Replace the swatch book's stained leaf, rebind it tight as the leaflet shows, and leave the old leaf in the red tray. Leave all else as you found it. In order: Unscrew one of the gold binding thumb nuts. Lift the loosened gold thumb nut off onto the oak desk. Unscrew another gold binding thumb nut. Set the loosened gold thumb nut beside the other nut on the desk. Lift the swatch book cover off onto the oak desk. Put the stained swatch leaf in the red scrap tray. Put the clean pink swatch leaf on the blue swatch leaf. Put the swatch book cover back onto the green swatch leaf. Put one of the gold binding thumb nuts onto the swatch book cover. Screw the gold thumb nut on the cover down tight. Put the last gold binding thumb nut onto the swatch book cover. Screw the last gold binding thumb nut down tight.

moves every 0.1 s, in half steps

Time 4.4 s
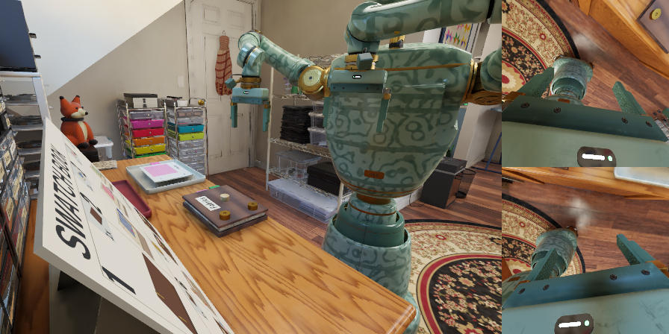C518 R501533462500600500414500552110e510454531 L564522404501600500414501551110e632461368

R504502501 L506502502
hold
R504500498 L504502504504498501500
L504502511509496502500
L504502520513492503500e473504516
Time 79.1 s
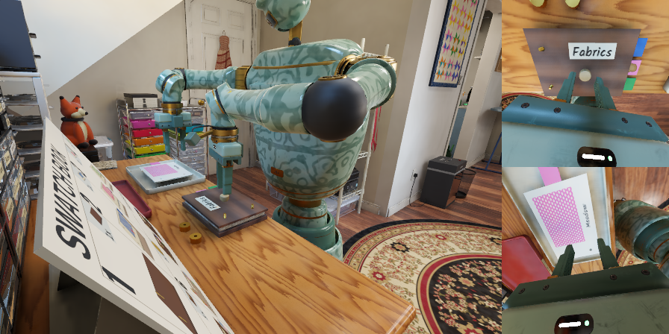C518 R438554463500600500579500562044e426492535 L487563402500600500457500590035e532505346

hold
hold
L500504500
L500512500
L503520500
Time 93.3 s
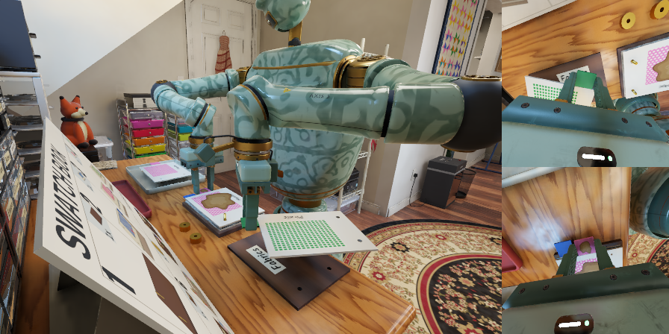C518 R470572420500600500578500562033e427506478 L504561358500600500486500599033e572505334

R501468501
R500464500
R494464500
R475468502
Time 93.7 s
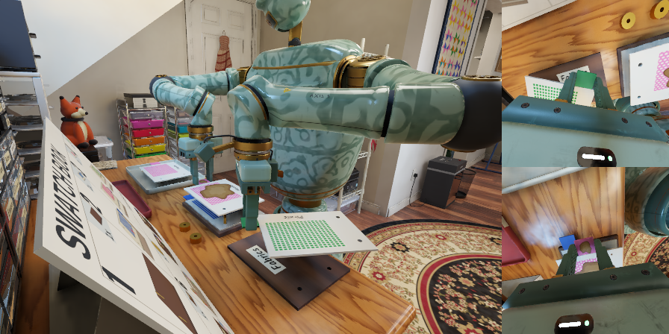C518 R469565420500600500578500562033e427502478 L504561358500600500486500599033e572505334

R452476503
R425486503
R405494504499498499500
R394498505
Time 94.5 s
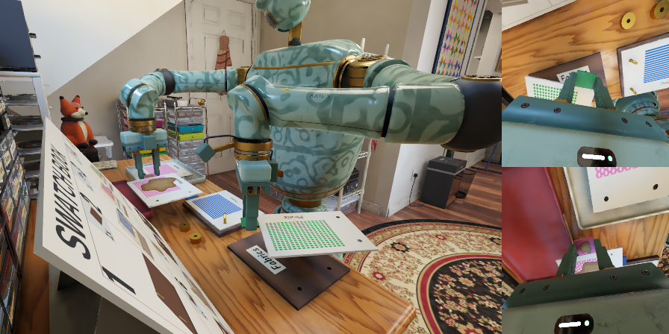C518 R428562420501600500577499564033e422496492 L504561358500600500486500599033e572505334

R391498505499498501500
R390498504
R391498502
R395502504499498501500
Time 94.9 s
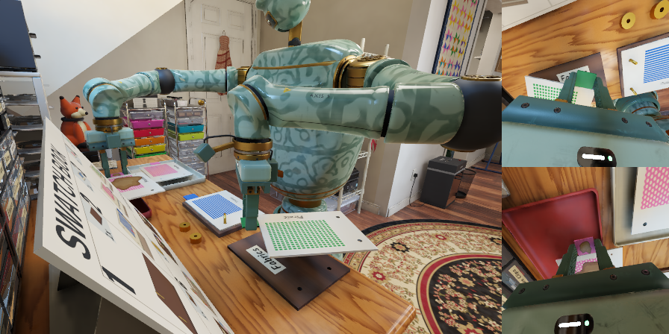C518 R404562421501600500576499565033e422495491 L504561358500600500486500599033e572505334

R404508503
R428522503
R453534501
R477536499
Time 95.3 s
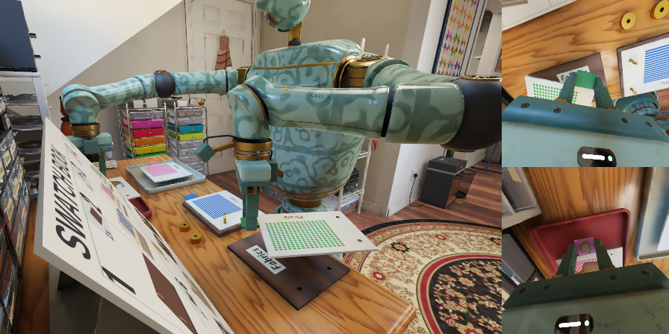C518 R390567421500600500576500565033e424498485 L504561358500600500486500599033e572505334

R493530499
R501516499
hold
hold
hold
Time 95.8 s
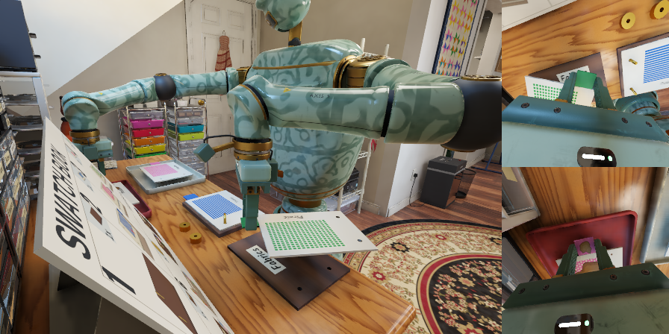C518 R390571421500600500576500565033e425500483 L504561358500600500486500599033e572505334

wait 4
R501506501
R501514501
R501522501
R501526501
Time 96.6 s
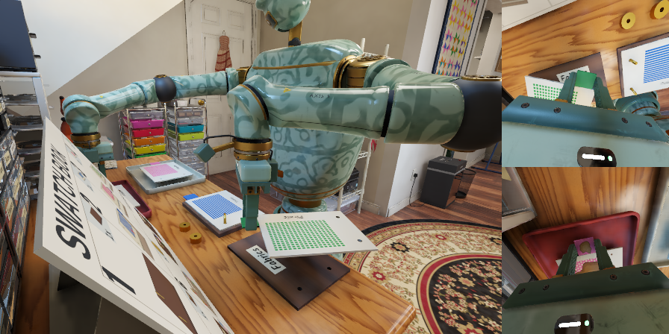C518 R390573421500600500576500565033e425502483 L504561358500600500486500599033e572505334

R501522501
R500512500
R500504500
hold
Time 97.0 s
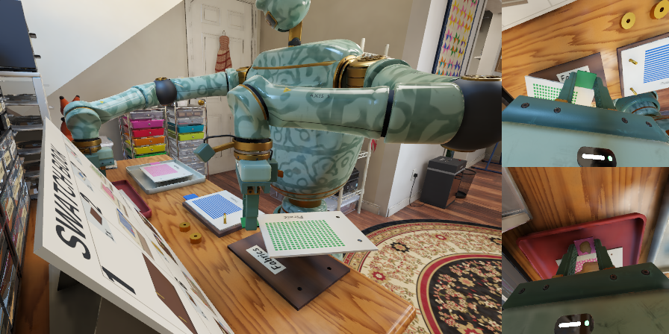C518 R390577421500600500576500565033e425504482 L504561358500600500486500599033e572505334

hold
R503502500500500500511
hold
hold
hold
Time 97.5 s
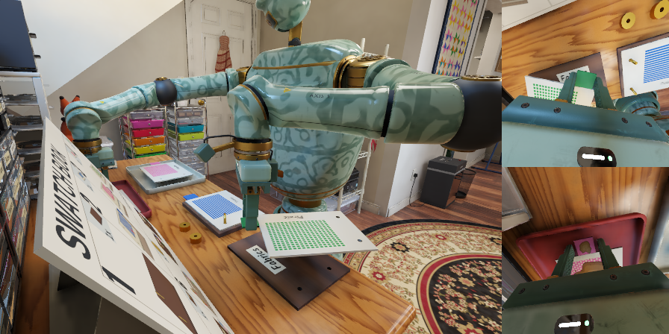C518 R390577421500600500576500565044e425504482 L504561358500600500486500599033e572505334

R501494501
R501486501
R500470503
R502454504
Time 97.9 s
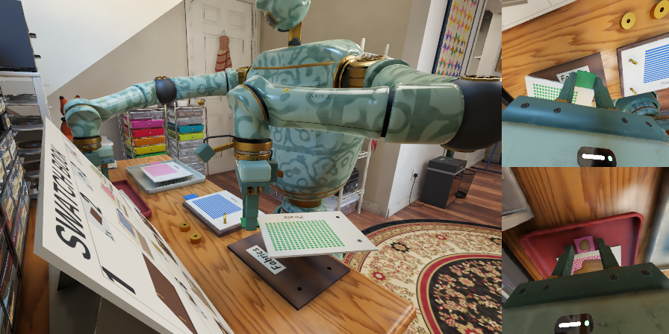C518 R390574421500600500576500565044e425502483 L504561358500600500486500599033e572505334

R505448515
R510448531
R520458550
R527472569500502500500
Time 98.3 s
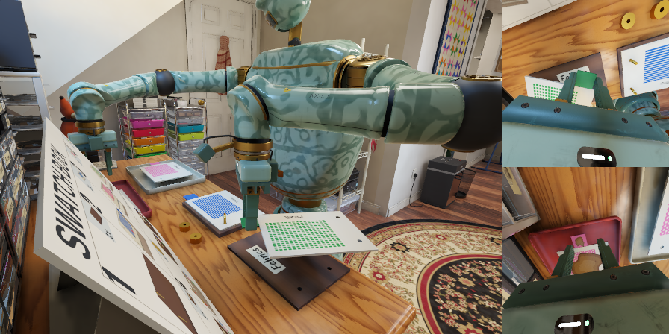C518 R392564427499600500576501565044e422496493 L504561358500600500486500599033e572505334

R532486584
R535496593
R537500597501502499500
R537502600
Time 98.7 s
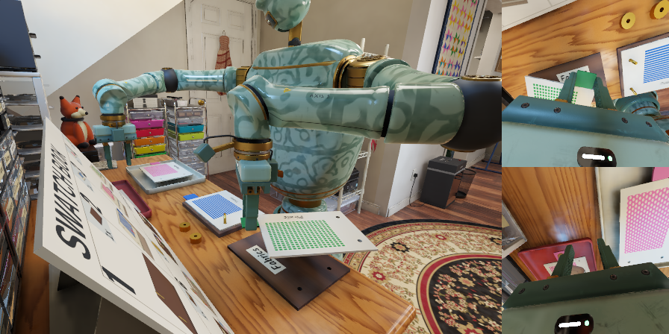C518 R399562446499600499577501564044e421493514 L504561358500600500486500599033e572505334

R539502601501502499500
R537500600
R537502597501502499500
R535506593
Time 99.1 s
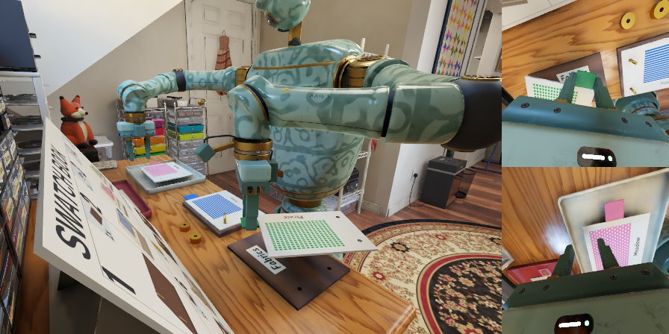C518 R405562464499600499577501563044e427493536 L504561358500600500486500599033e572505334

R530510580501502499500
R524512564
R517514544
R510514525
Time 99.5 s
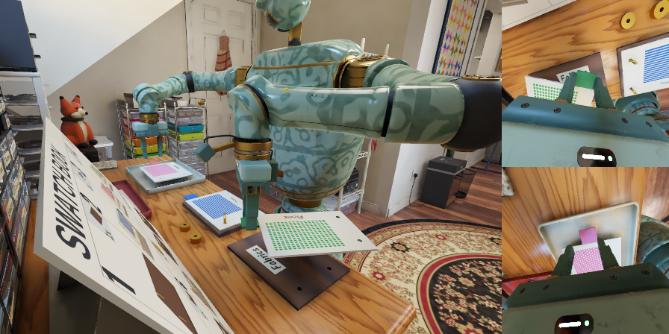C518 R411565480500600500578501562044e433494548 L504561358500600500486500599033e572505334

R505510510
R502504504
R501500501
hold
hold
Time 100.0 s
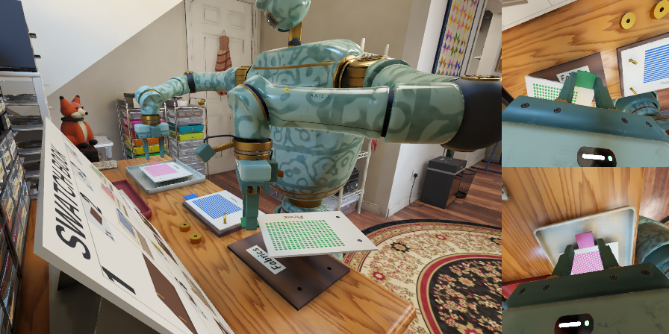C518 R412566482500600500578500563044e434495549 L504561358500600500486500599033e572505334

R501506501
R500514503
R500520503
R500522503
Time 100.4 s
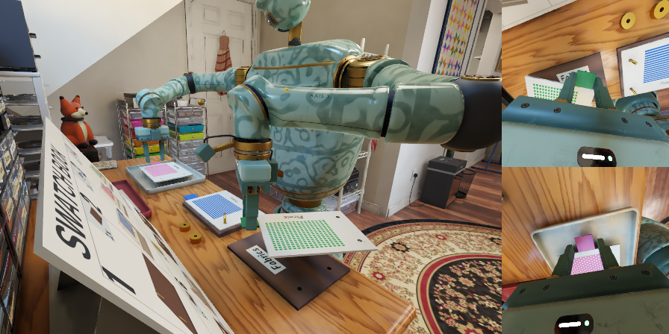C518 R412570482500600500578500563044e434495549 L504561358500600500486500599033e572505334

R501520501
R500512500
R500506500
hold
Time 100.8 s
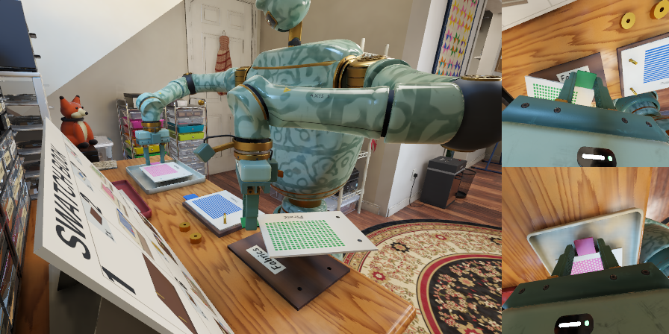C518 R411572482500600500578500563044e433496549 L504561358500600500486500599033e572505334

hold
R500498500500502500460
R500498500500502500460
R501498501500500500467
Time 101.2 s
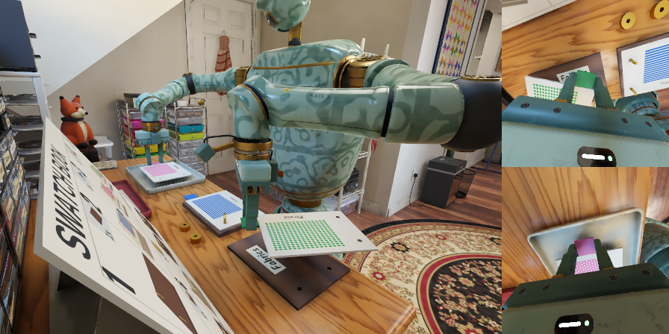C518 R411572482500600500579500562033e433496549 L504561358500600500486500599033e572505334

hold
hold
hold
R500488500
R501474499
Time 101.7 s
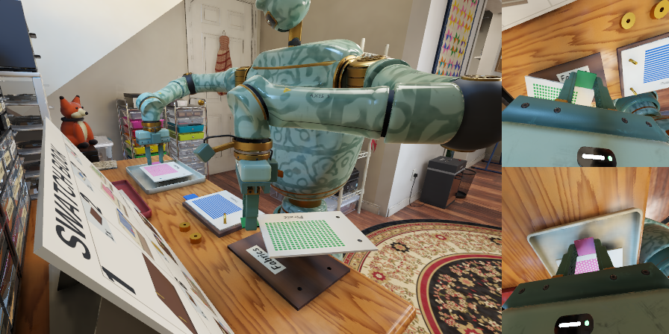C518 R411571482500600500578500562033e433496549 L504561358500600500486500599033e572505334

R509462492
R519456482
R535464464
R551478446
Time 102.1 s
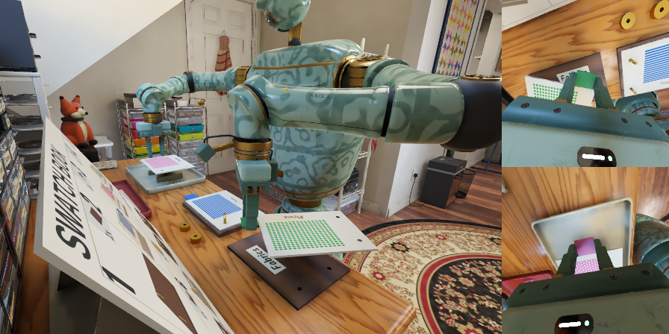C518 R415564478500600500578500562033e433494548 L504561358500600500486500599033e572505334

R562490432
R569498425
R572500422
R572500422
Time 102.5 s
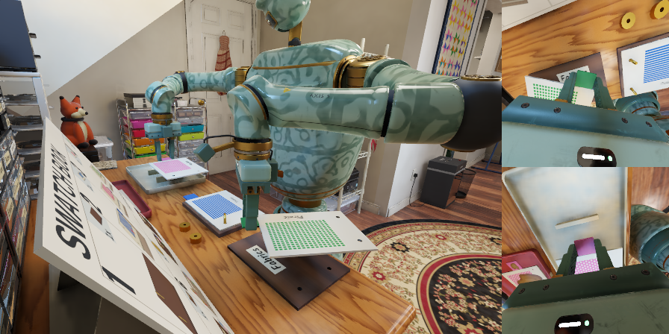C518 R430563463500600501579500562033e426495535 L504561358500600500486500599033e572505334

R570500421
R569502422
R570502423
R572500422
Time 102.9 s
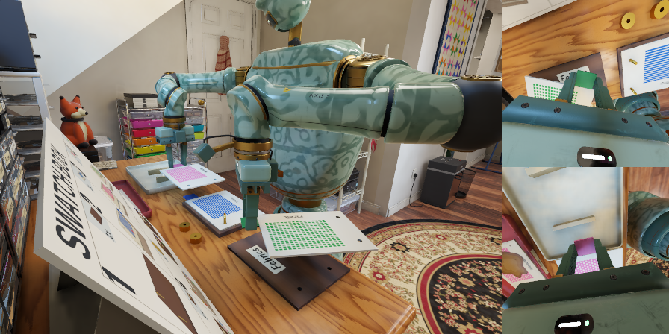C518 R445563447500600500579500562033e421498515 L504561358500600500486500599033e572505334

R572500422
R572500422
R569502422
R566502425
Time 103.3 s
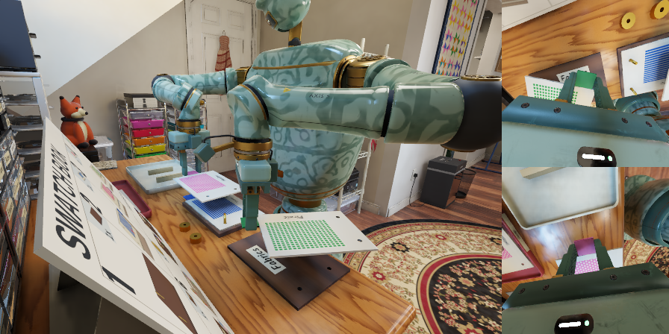C518 R459563432500600500579500562033e423500492 L504561358500600500486500599033e572505334

R556504440
R543508455
R523510475
R509508490
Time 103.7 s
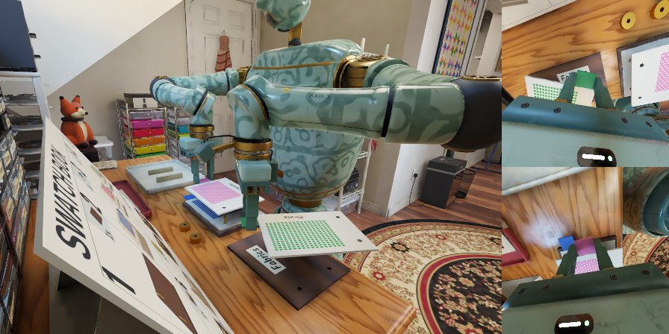C518 R470565420500600500578500562033e427503479 L504561358500600500486500599033e572505334

R501504499
hold
hold
hold
R500498500500498500500
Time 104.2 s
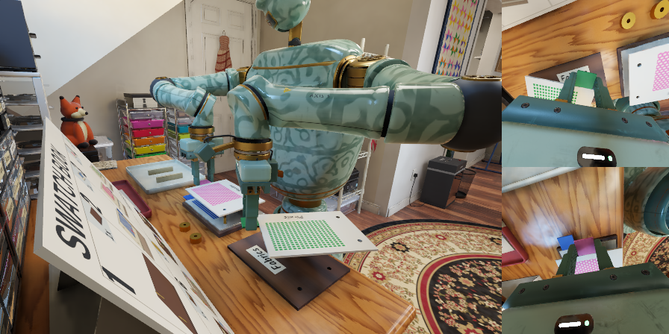C518 R470566420500600500578500562033e427503478 L504561358500600500486500599033e572505334

R499498499
R499498499500498500500
R497498500500498500500
hold
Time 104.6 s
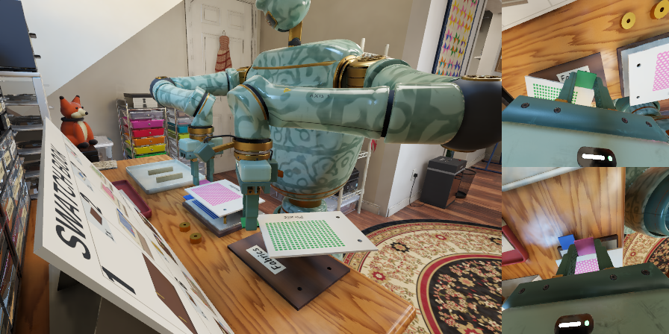C518 R470566420500600500577500563033e427503478 L504561358500600500486500599033e572505334

R500498500
hold
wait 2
R501502501
R501506501
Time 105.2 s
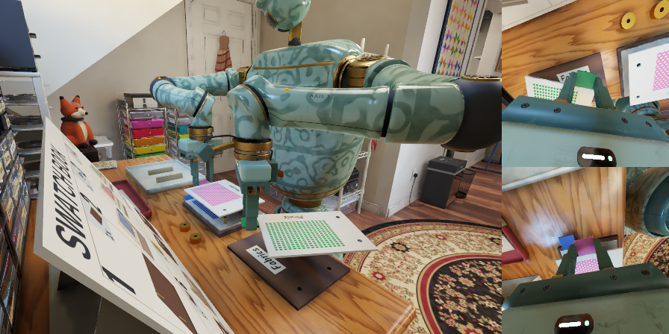C518 R469566420500600500577500563033e427503478 L504561358500600500486500599033e572505334

R500510500
R500516500
R501520501
R501522501
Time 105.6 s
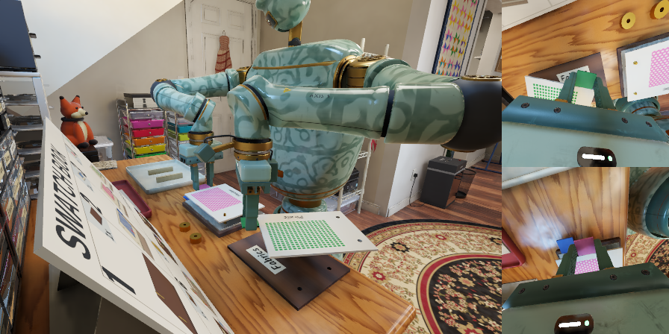C518 R470570420500600500577500563033e427505478 L504561358500600500486500599033e572505334

R500522500
R500518500
R501512501
hold
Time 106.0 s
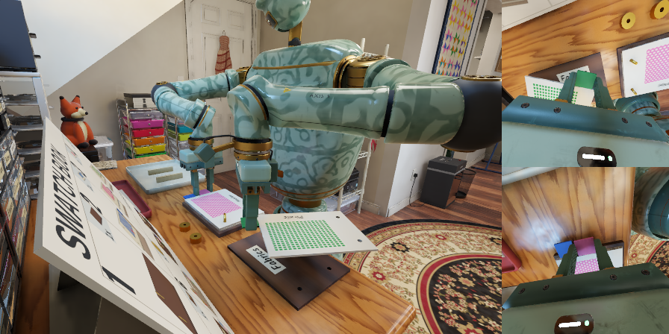C518 R469574420500600500577500563033e427507478 L504561358500600500486500599033e572505334

hold
hold
R501500499500500500511
hold
hold
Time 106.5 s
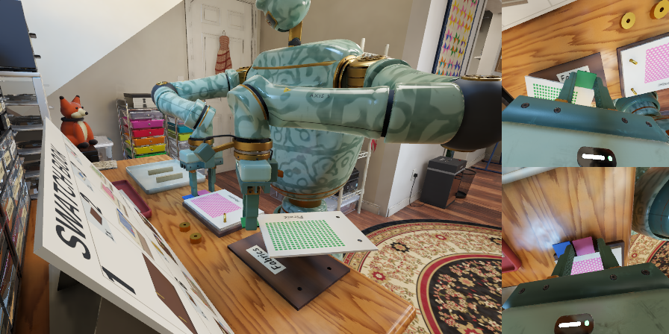C518 R469574420500600500577500563044e427507478 L504561358500600500486500599033e572505334

R501500501
R501498501
R501488501
R500474503
R498458506 L499498504
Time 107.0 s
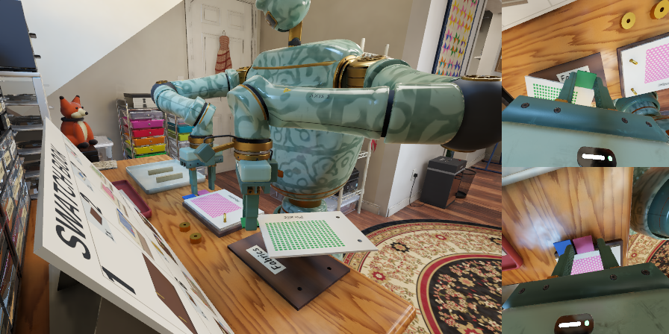C518 R470571420500600500577500563044e427506478 L504561358500600500486500599033e572505334

R492446515 L496500510500504500500
R479448530 L490500529500512500500
R466456547 L483500552500522500500
R455470567 L475502571499530499500
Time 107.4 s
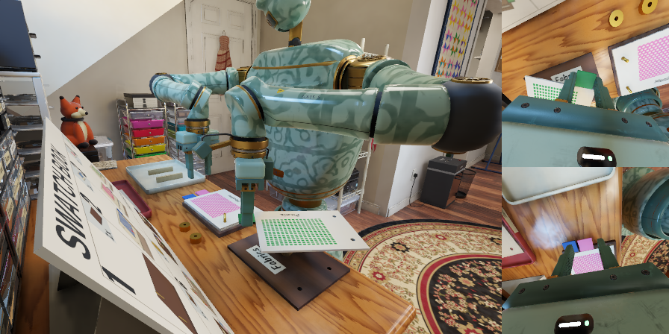C518 R465561425500600500577500563044e424499485 L502561364499600500494500600033e568506334

R445480577 L471504584500536500500
R443486580 L470502588500538500500
R444486581 L469502590500538500500
R443486583501502501500 L469502590500538500500e420518530
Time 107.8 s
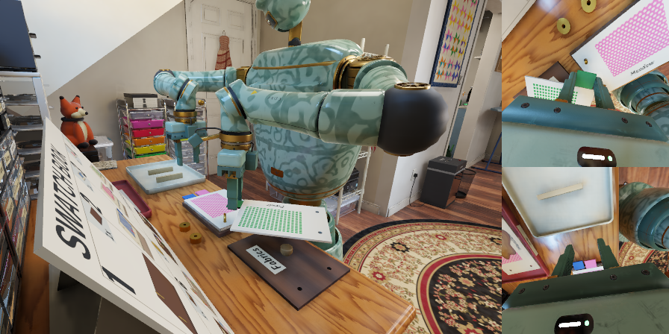C518 R454558439500600499577500563044e421495507 L496562379500600500518500598033e552508337

R441486582 L469504590500538500500
R445488577 L470502588500538500500
R452488570 L470502588500538500500
R464490553 L470502588500538500500
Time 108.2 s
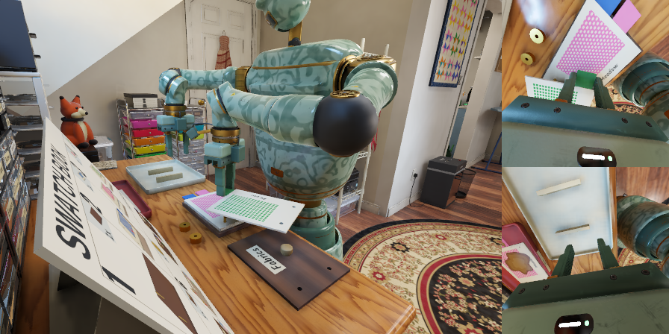C518 R441555457500600500578500563044e424492528 L488563401500600500548500588033e534510345

R475494534 L470504588500538500500e430518558
R488498516 L470504588501538501500
L473504585501536501500
L476506572500530500500
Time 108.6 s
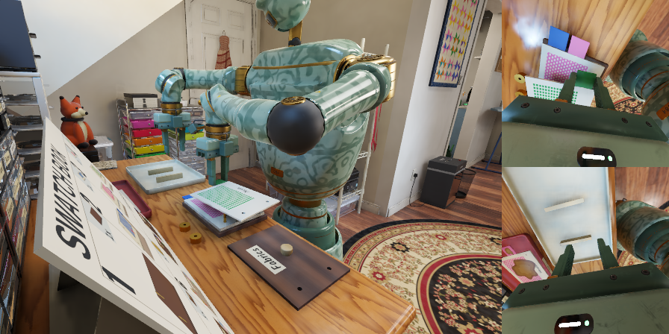C518 R437554462500600500578500563044e426492533 L481564419500600500570500571033e520514358

L481508555500524500500
L489510530500514500500
L497510513501506501500
hold
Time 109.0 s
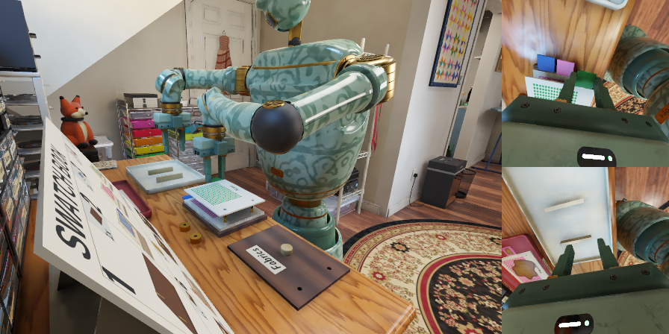C518 R437554462500600500578500563044e426492533 L478566427500600500578500562033e515516365

R501498501
hold
hold
L500500500497500500500
hold
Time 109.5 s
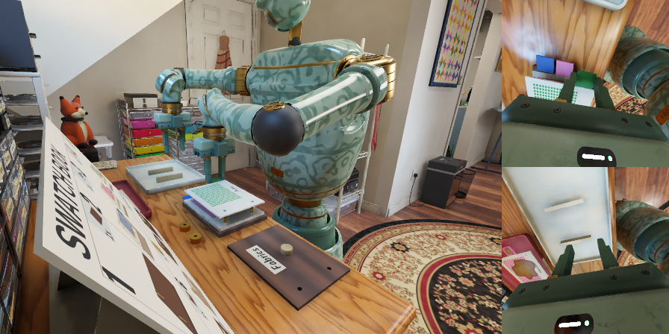C518 R437554462500600500578500563044e426492534 L478566427500600501578500562033e515516365

L500502500
L501506499
L501514499
L501518501e506524502
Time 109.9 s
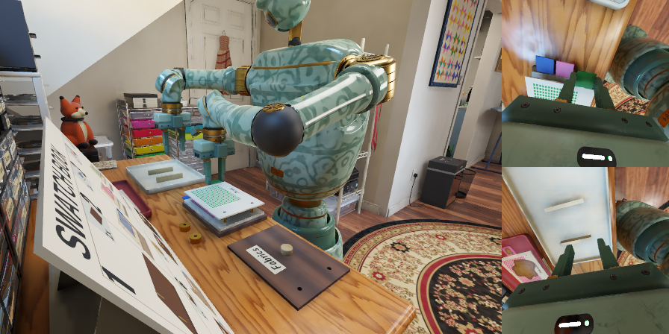C518 R437554462500600500578500563044e426492534 L477568427500600500578500562033e515517365

L501520501
L500520500
L500516500
L501510501
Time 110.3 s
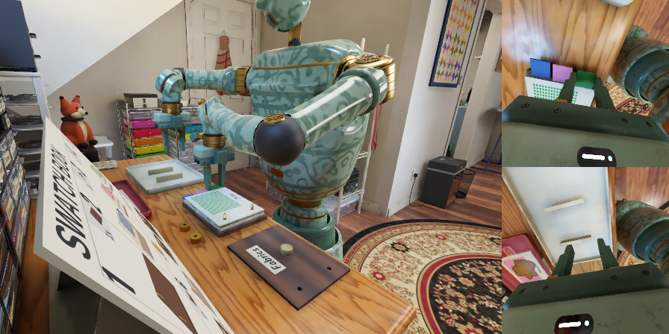C518 R437554462500600500578500563044e426492534 L477572427500600500578500562033e516521366

hold
R500500500
hold
hold
L500498500500500500500
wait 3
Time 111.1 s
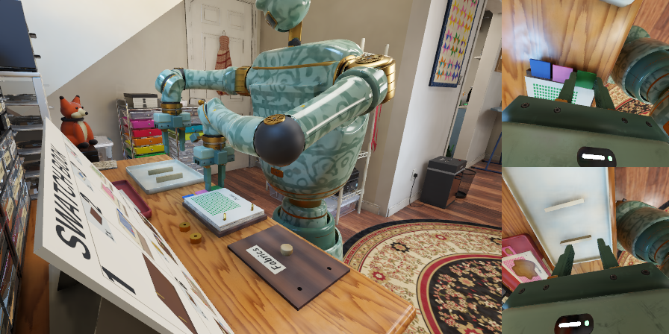C518 R437554462500600500578500563044e426492533 L477573427500600499578501562033e516522366

L501500501500500500511
hold
hold
L501492501
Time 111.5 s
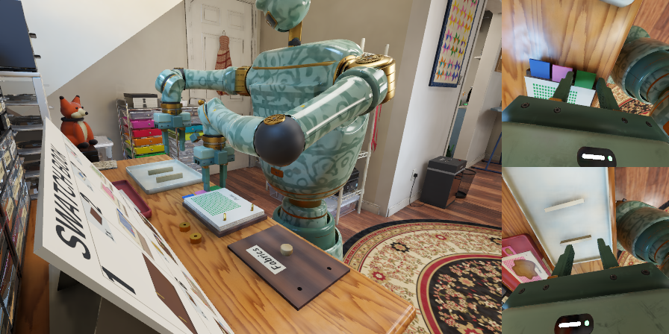C518 R437554462500600500578500563044e426492533 L477573427500600499578501562044e516522366

L503484500
L504470496500498500500
L506460490500496500500
L513456479500490500500
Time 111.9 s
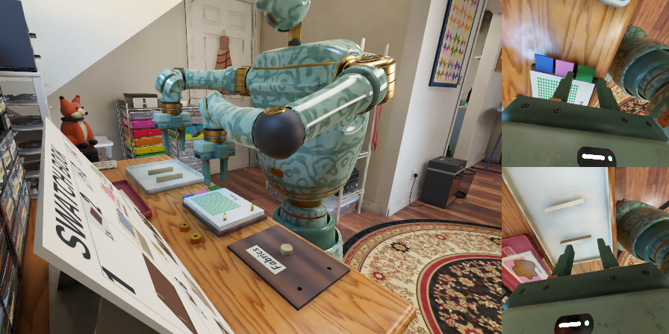C518 R437554462500600500578500563044e426492533 L478567426499600499577501563044e515517364

L521462468500482500492
L528476453500474500500
L535488443500468500500e545486449
L540496437500464500500e555494447
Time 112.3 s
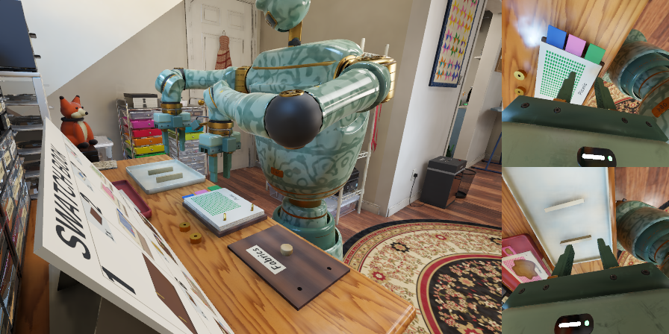C518 R437554462500600500578500563044e426492534 L484562417499600499565501576036e522511355

L543500434501464499500
L543502434501464499500
L541502432500462500500
L543502434499462499500
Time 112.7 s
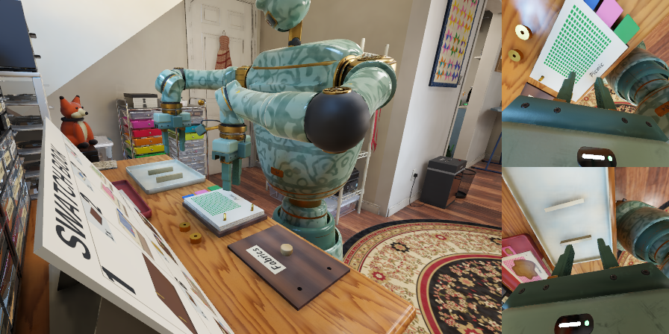C518 R437554462500600500578500563044e426492534 L493562403499600500542501591036e536509344

L544502432500464497500
L541502432501464499500e579498465
L541500432500464500500e582498471
L543502434500462500500
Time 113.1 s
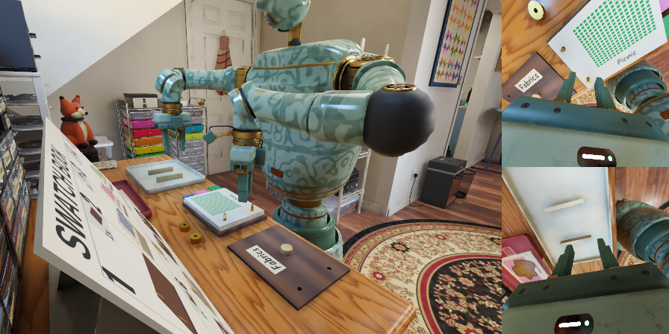C518 R437554462500600500578500563044e426492534 L502562388500600500516500599036e553508337

L543500434500462500500
L543502434499464499500
L541502432499464499500
L541502432500464500500
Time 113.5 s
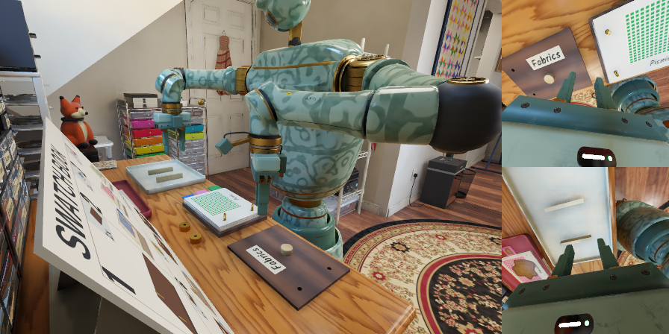C518 R437554462500600500578500563044e426492534 L511563374500600500488500599036e571505334

L543500434500464500500
L540506439500466500500
L535514445500470500500
L526522456500478500500
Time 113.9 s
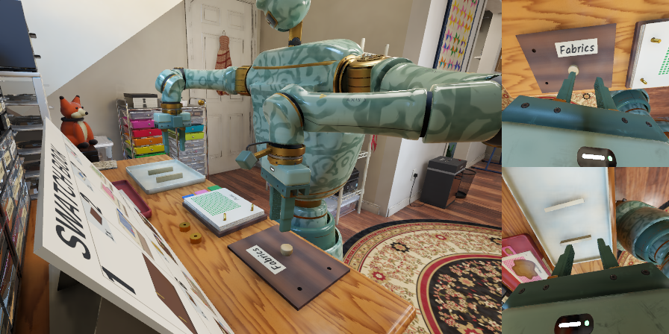C518 R437554462500600500578500563044e426492534 L519564363499600500466500594036e587503335

L518524471500484500500
L510524485499490499500
L504520496
L500512500
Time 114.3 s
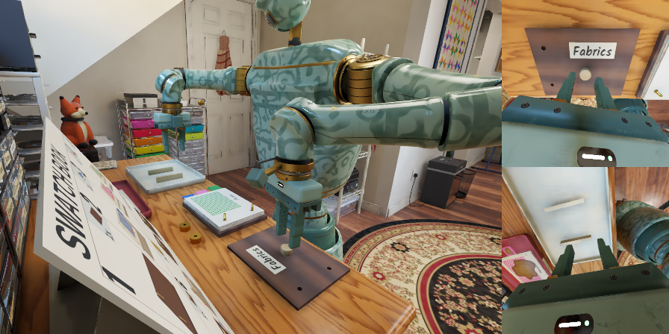C518 R437554462500600500578500563044e426492534 L522569357500600500457500590036e590504335

hold
hold
L501506501
L501514501
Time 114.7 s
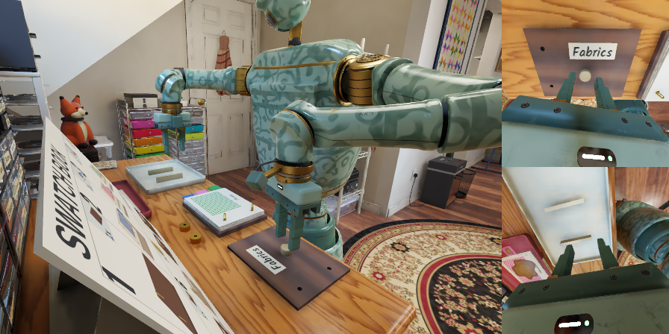C518 R437554462500600500578500563044e426492533 L522570358500600500457500590036e590505335

L500522500500502500500
L500524500
L501520501
L503512500
